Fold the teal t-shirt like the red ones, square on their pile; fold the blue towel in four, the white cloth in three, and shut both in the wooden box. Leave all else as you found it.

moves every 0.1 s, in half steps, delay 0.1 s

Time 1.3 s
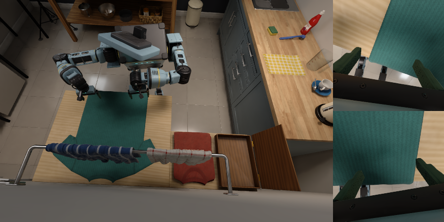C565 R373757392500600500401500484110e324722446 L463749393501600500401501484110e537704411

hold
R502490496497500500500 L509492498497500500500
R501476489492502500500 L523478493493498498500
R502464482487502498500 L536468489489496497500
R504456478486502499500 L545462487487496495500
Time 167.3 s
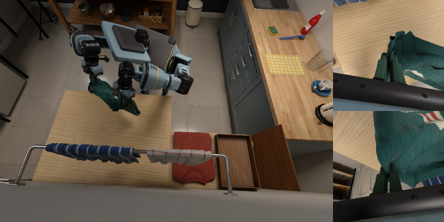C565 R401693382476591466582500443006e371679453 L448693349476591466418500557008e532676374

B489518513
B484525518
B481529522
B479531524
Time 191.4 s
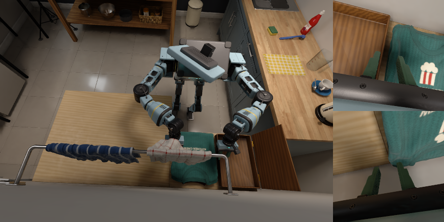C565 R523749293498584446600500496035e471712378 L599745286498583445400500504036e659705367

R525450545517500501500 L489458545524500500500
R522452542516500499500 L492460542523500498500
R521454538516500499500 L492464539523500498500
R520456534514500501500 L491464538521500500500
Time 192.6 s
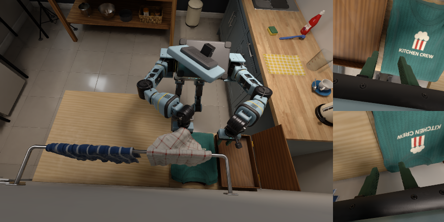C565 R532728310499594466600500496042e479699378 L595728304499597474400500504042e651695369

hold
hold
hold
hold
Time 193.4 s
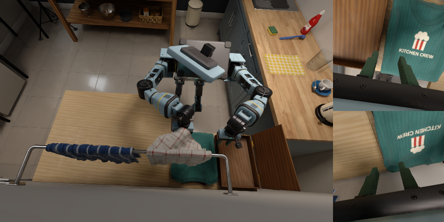C565 R532728310499594466600500496042e479699378 L595728304499597474400500504042e651695369

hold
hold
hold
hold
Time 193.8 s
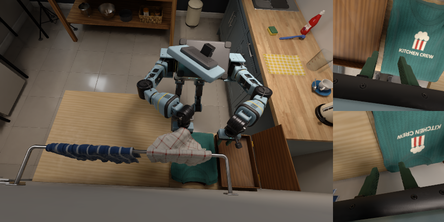C565 R532728310499594466600500496042e479699378 L595728304499597474400500504042e651695369

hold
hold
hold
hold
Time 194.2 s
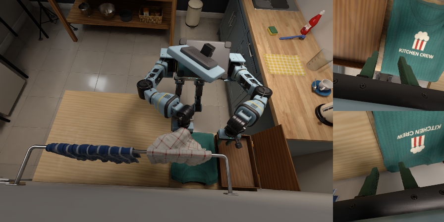C565 R532728310499594466600500496042e479699378 L595728304499597474400500504042e651695369

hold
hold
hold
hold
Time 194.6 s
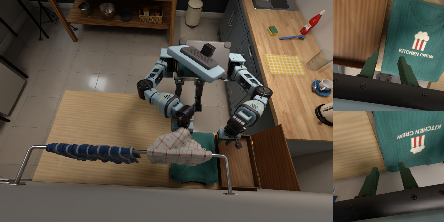C565 R532728310499594466600500496042e479699378 L595728304499597474400500504042e651695369

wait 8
B499499500
B499498500
hold
B499498500
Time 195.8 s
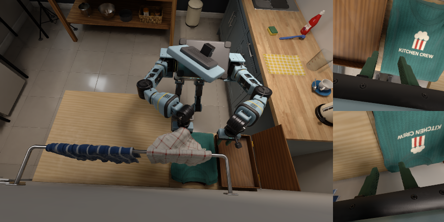C565 R532728310499594466600500496042e478699378 L595728304499597474400500504042e651695369

B498497500
L500500500 B498497500
B498497500
B498497500
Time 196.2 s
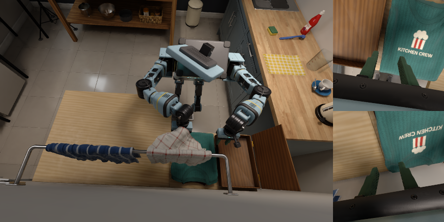C565 R531728311499594466600500496042e477699379 L594728305499597474400500504042e650695369

B498497500
B497496500
B497496500
B497496500
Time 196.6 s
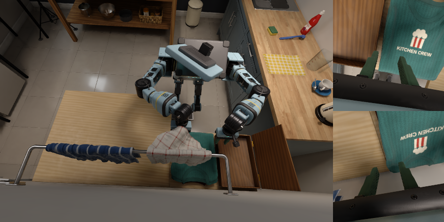C565 R530728312499594466600500496042e476699380 L592728305499597474400500504042e648695371

B497496500
B497496500
B497495500
B497495500
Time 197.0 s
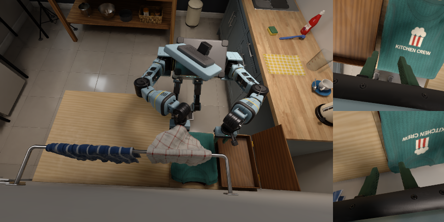C565 R528728313499594466600500496042e474699381 L590728307499597474400500504042e647695372

B497495500
B498496500
B498496500
B497496500
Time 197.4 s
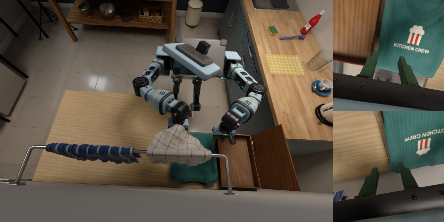C565 R526728315499594466600500496042e472699382 L588728308499597474400500504042e645695373

B497495500
B497495500
B497496500
B497496500
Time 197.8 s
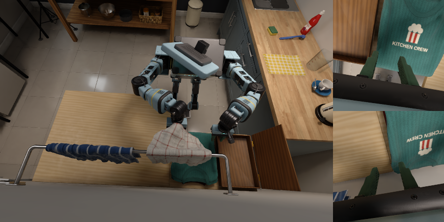C565 R524728316499594466600500496042e470699384 L586728310499597474400500504042e643695374

B498496500
B498497500
B498497500
B498497500
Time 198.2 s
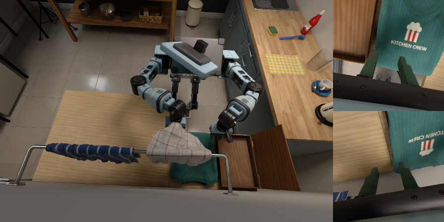C565 R522728317499594466600500496042e469699385 L585728311499597474400500504042e641695376

B498497500
hold
B499498500
hold
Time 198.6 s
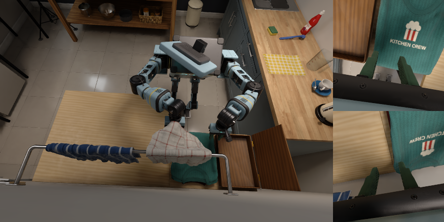C565 R521728318499594466600500496042e468699386 L584728312499597474400500504042e640695376

B499499500
hold
hold
hold
